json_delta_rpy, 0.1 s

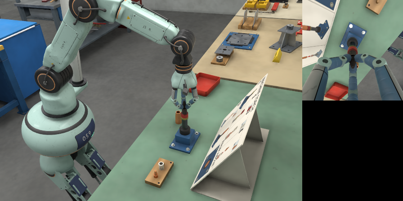R 529 51 185, -1 0 -100, -99 16 1, 9, tips 0 -12 145, 10 7 145, -11 7 145. Base. Camera 802 -795 803, -36 75 -55, 92 38 -9

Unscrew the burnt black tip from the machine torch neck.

{"arm": {"position": {"x": -0.1, "y": 0.4, "z": 0.0}, "rotation": {"roll": 0.0, "pitch": 0.0, "yaw": -2.6}, "grip": 0.00, "thumb": {"thumb_x": 0.0, "thumb_y": -6.2, "thumb_z": 3.8}, "index": {"index_x": 7.7, "index_y": 4.3, "index_z": 6.0}, "middle": {"middle_x": -8.3, "middle_y": 4.0, "middle_z": 6.2}}}
